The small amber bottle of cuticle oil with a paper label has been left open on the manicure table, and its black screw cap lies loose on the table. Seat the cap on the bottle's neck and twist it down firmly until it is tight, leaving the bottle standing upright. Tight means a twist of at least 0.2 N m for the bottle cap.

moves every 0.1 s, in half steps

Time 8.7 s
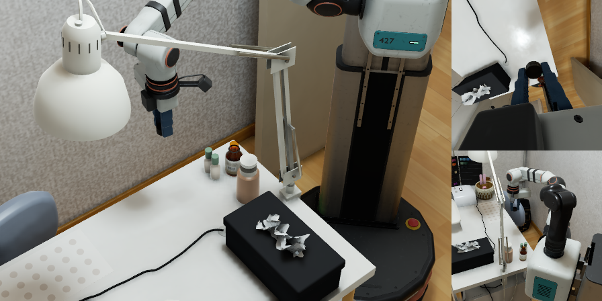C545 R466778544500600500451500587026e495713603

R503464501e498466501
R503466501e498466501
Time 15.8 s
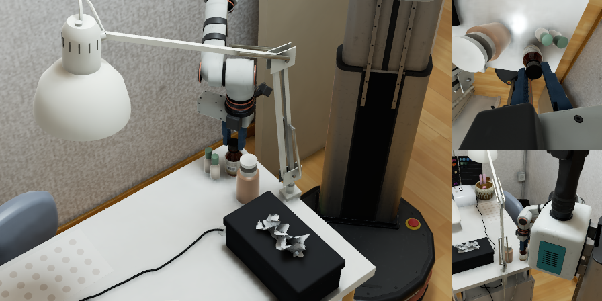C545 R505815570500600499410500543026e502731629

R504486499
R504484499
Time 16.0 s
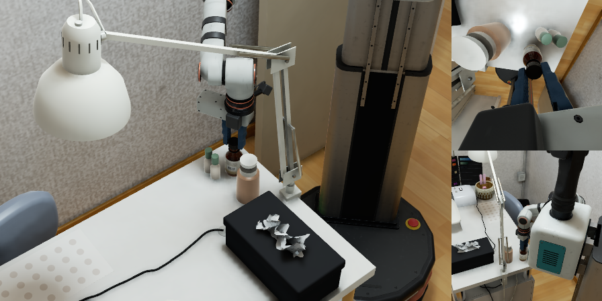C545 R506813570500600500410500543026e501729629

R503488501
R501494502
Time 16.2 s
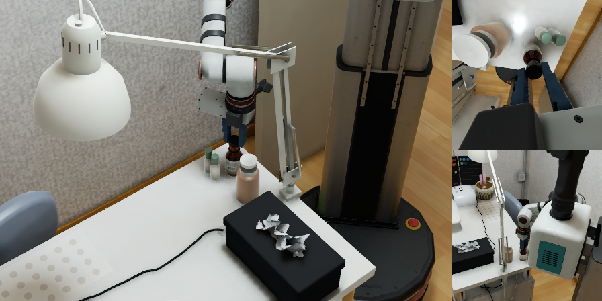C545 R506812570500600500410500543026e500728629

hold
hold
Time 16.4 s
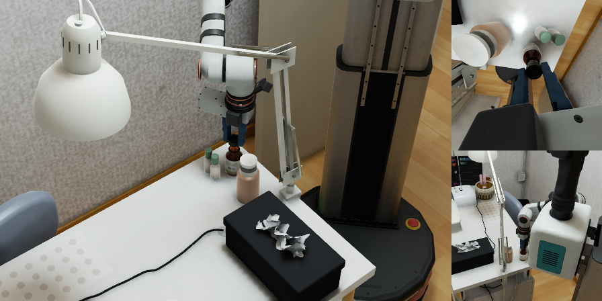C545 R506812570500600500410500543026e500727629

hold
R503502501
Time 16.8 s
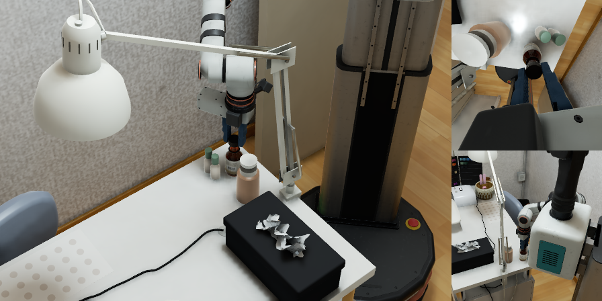C545 R506812570500600500410500543026e500727629

R502508499
R502512499
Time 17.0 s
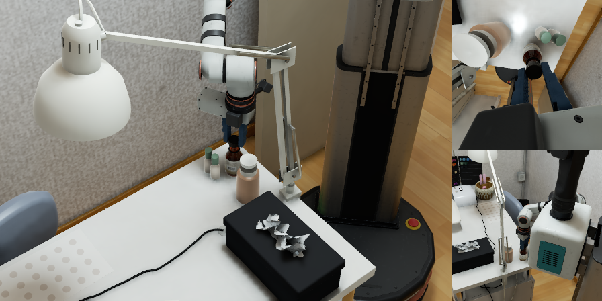C545 R506813570500600500410500543026e500728629

R502512499
R500510500
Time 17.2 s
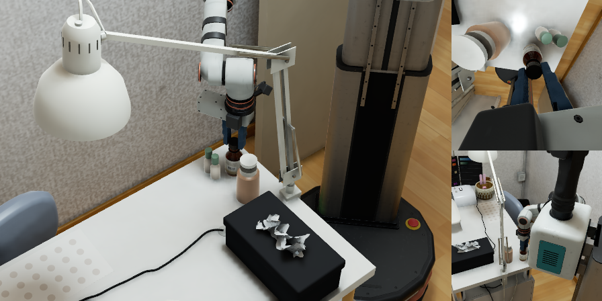C545 R506815570500600500410500543026e501730629

R503508501
R503506501
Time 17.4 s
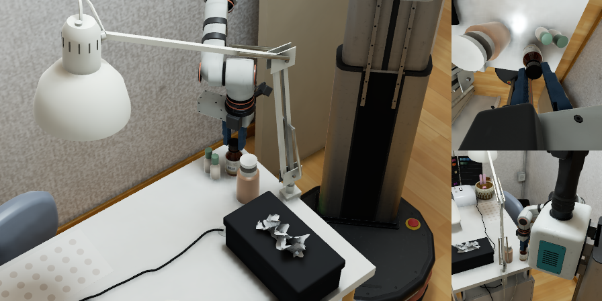C545 R506815570500600499410500543026e502730629

hold
hold
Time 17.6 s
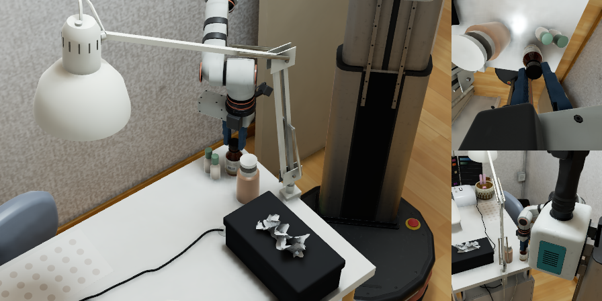C545 R506815570499600499410500543026e502730629

R501502502502500499510
R503500501502500499507
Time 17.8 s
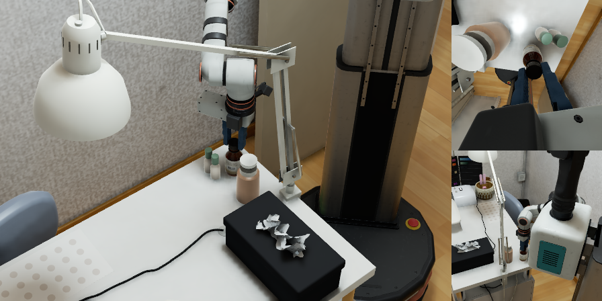C545 R506815570500600500410500543027e502730629

hold
hold
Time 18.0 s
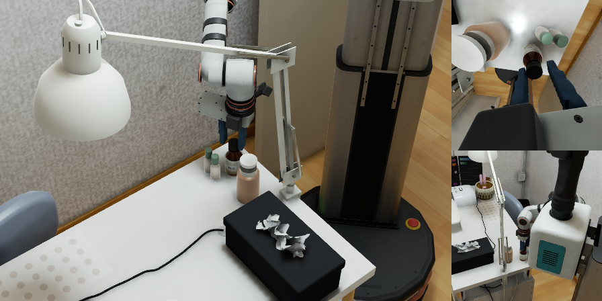C545 R506815570500600500410500543036e502731629

hold
hold
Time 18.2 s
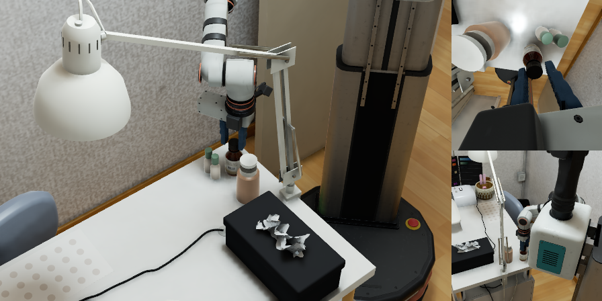C545 R506815570500600500410500543034e502731629

hold
hold
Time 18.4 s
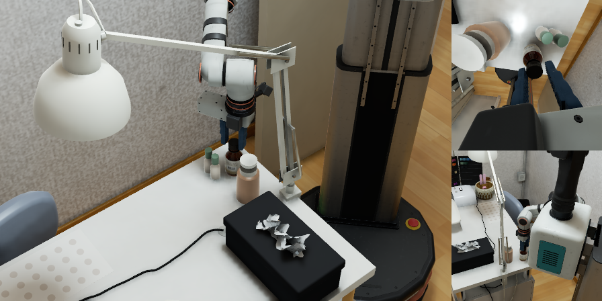C545 R506815570500600500410500543034e502731629

R502500499500500500467
hold
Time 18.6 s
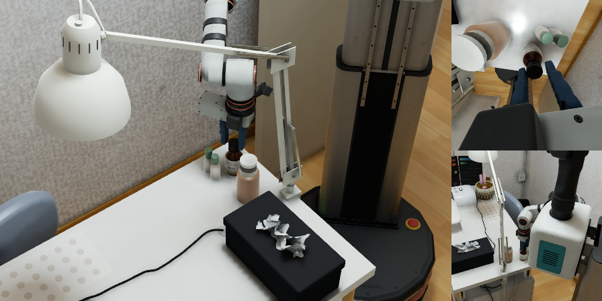C545 R506815570500600500410500543034e502731629

hold
hold
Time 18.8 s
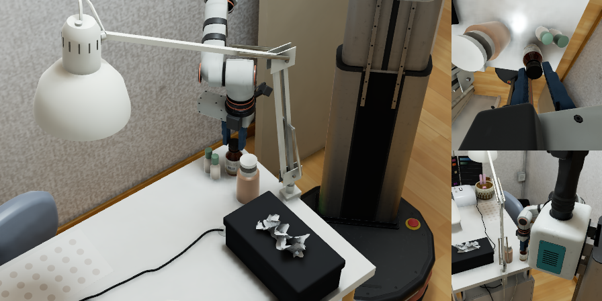C545 R506815570500600500410500543027e502731629

hold
hold
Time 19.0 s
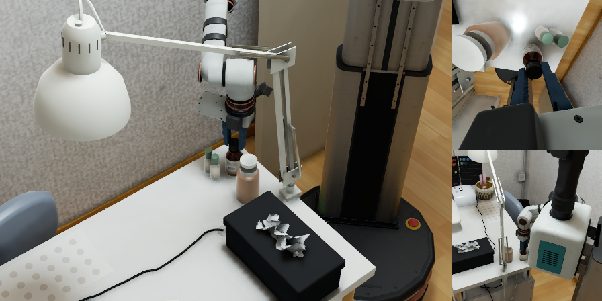C545 R506815570500600500410500543026e502731629

hold
hold
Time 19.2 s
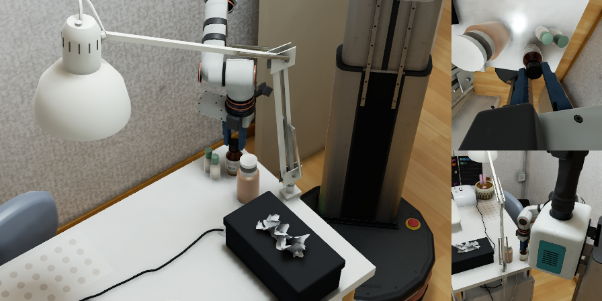C545 R506815570500600500410500543026e502731629

R502502499
R502504499
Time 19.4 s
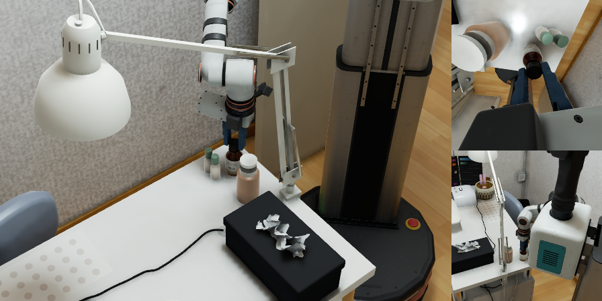C545 R506815570500600500410500543026e502731629

R502506499
hold
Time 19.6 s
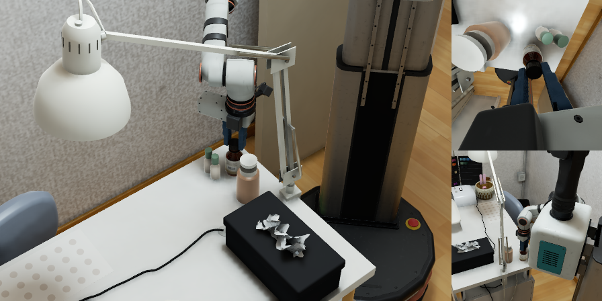C545 R506815570500600500410500543026e502731629

hold
R499506498500524500500
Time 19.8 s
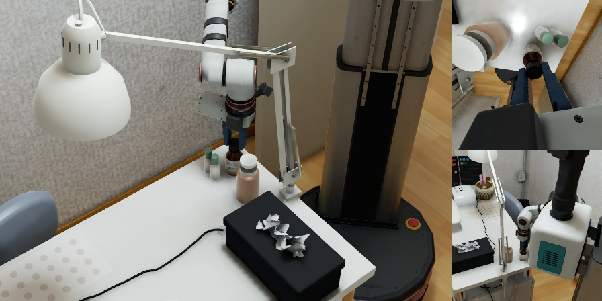C545 R506815570500600500411500545026e502731629

R497506495500554500500
R494508492500582500500
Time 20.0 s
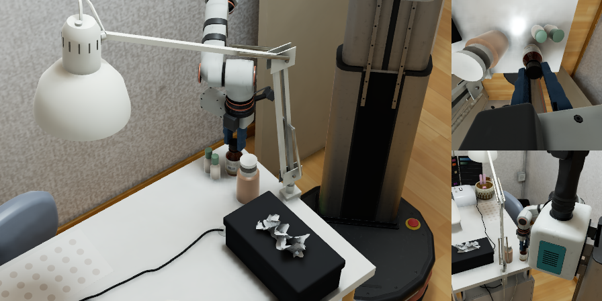C545 R505815569500600500425500566026e502731629

R492508491500602500500
R489508495500612500500
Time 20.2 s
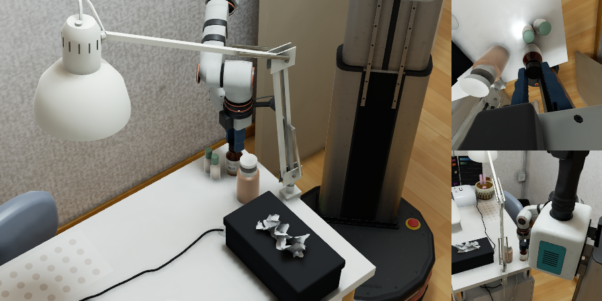C545 R504815569500600499457500591026e502732628

R488510496500614500500
R487510499502614499500
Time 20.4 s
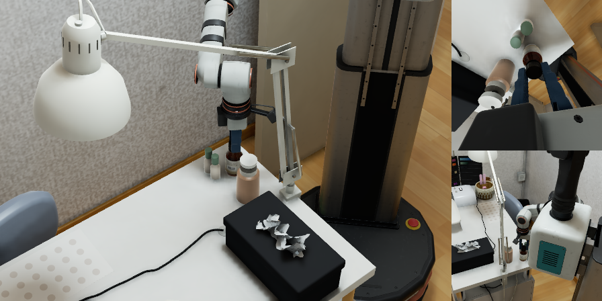C545 R503815568500600500500500600026e502732628

R488510503502614499500
R487510506500614500500
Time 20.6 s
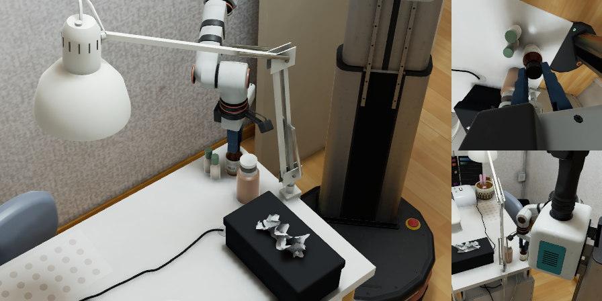C545 R501815568499600500542500591026e502732628

R490512510500614500500
R493512512502612499500
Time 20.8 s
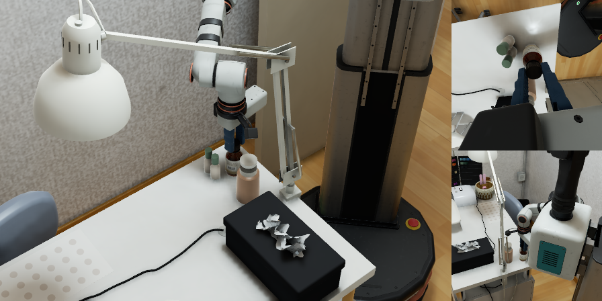C545 R500815569499600500576501565026e502731628

R495512513502614499500
R497514514499614498500
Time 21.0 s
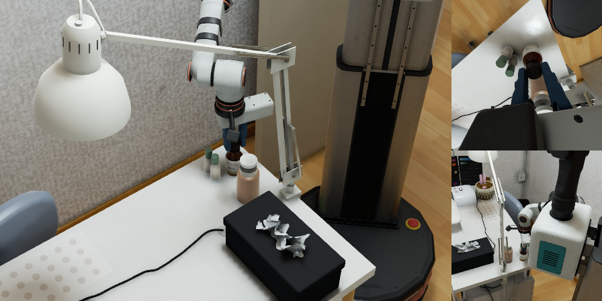C545 R499815570500600500596500527026e501730628

R501514516499614498500
R504514517500614500500
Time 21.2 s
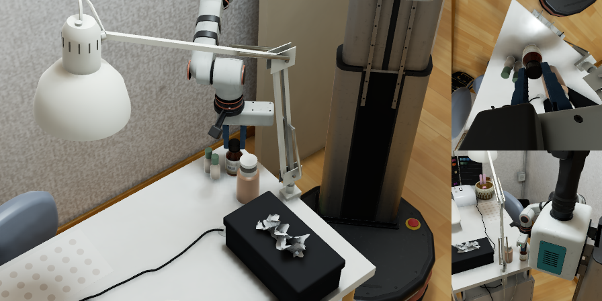C545 R499815572499600500599500484026e500728629

R507514514502614499500
R509516513501614497500
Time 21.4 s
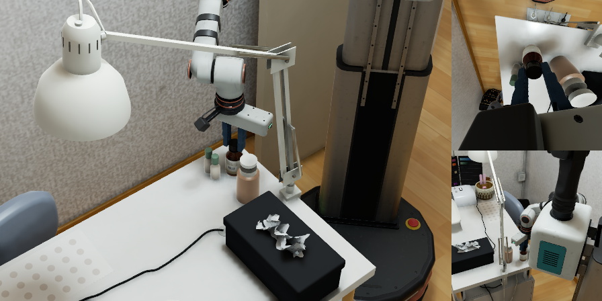C545 R500816573500600500583500444026e500727629

R512516511499614498500
R514518510500614500500
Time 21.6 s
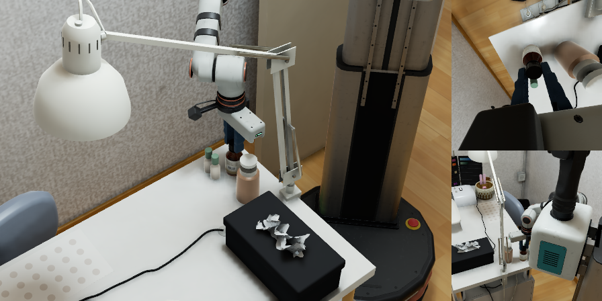C545 R501816574500600500551500414026e499726630

R516520506502612499500
R517522503502610499500
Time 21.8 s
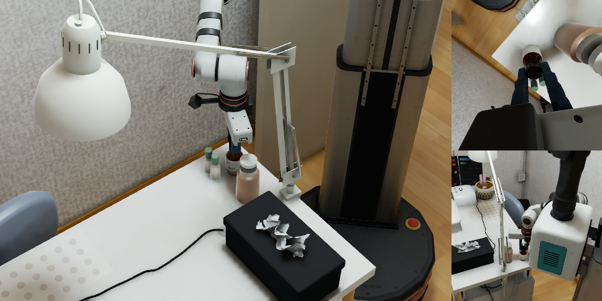C545 R502816575500600500511500401026e500726630

R516524502502604499500
R513526498502592499500
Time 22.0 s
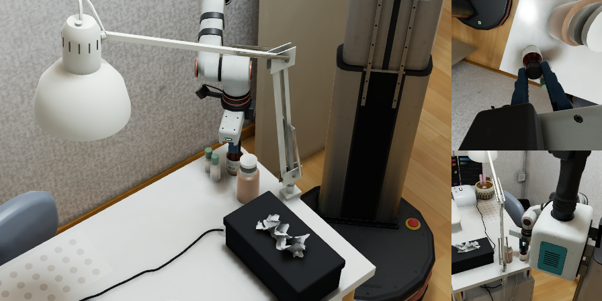C545 R503816575499600499482499402026e500727631

R511526498502582499500
R507526496502570499500
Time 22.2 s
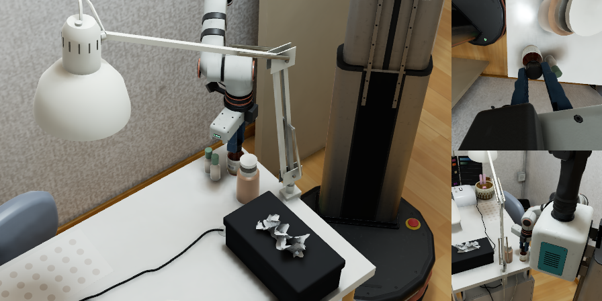C545 R505816575500600499447499415026e500727631

R501526494502556499500
R499526496503544498500
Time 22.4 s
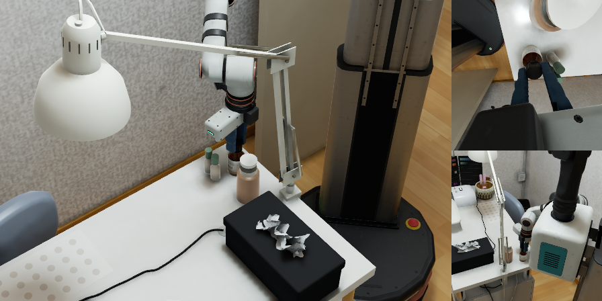C545 R506816574500600499435499424026e501728631

R497504495500500500500
hold
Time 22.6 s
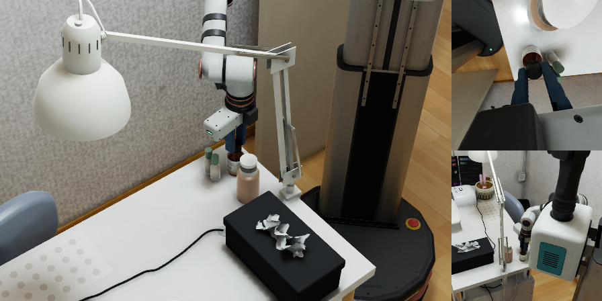C545 R505816574500600499435499424026e500728631

hold
hold
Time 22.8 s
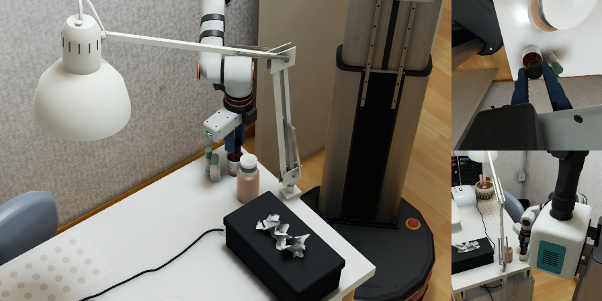C545 R505816574500600499435499424026e500727631

hold
hold
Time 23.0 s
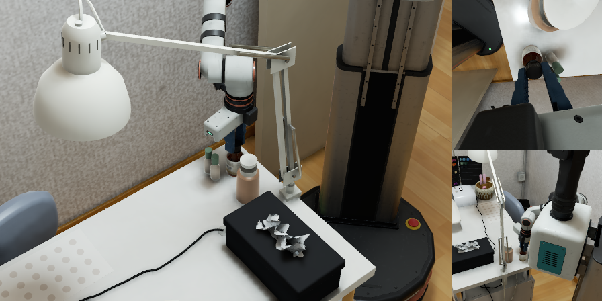C545 R505816574500600498435499424026e500727631

R501508497502502499500
R502512496504504499500
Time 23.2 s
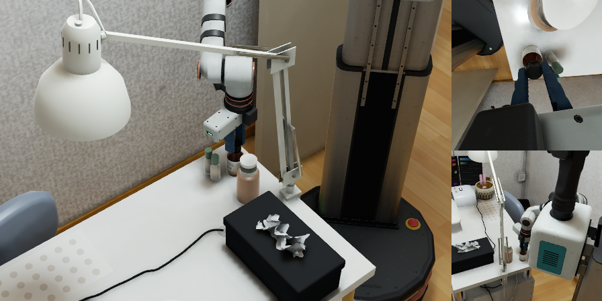C545 R505816573500600499435499424026e500728631

R502518496503510501500
R502522496502516499500
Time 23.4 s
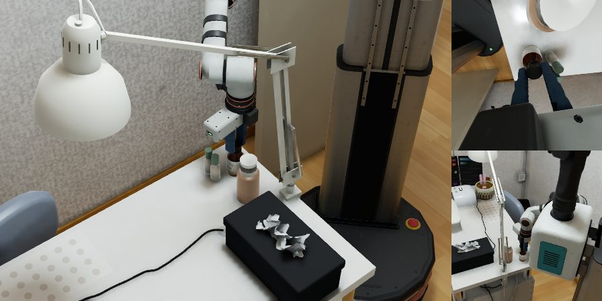C545 R505816573499600499432499427026e501729630

R502524496501522497500
R499526496502524499500
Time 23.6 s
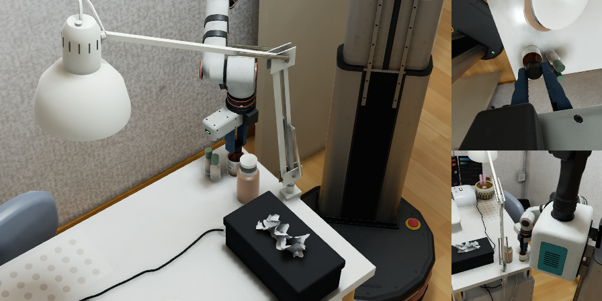C545 R506816573499600499426499433026e502729630

R499526496503522498500
R498504494500500500500
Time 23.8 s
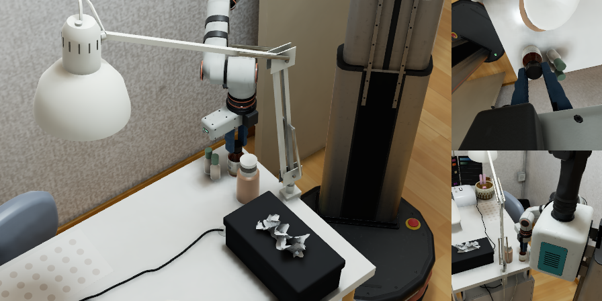C545 R506816573499600499422499437026e502730630

R497504495500490500500
hold
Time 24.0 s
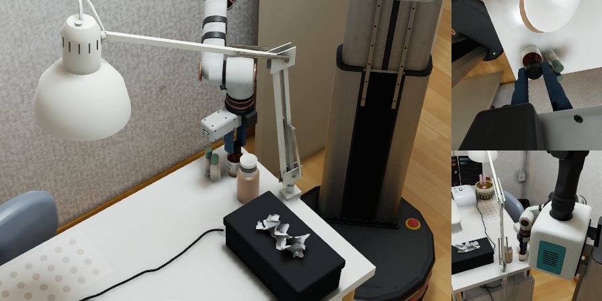C545 R505816572500600500425500434026e501729630

hold
hold
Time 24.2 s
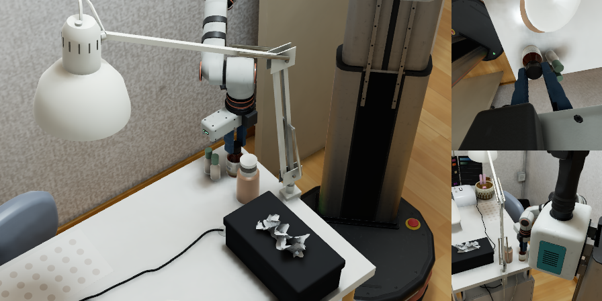C545 R505816572499600499425499434026e501729630

hold
R502502499500500500510
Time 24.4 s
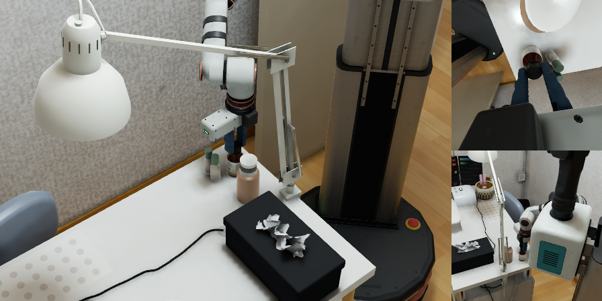C545 R505816572499600499425499434026e501729630

hold
hold
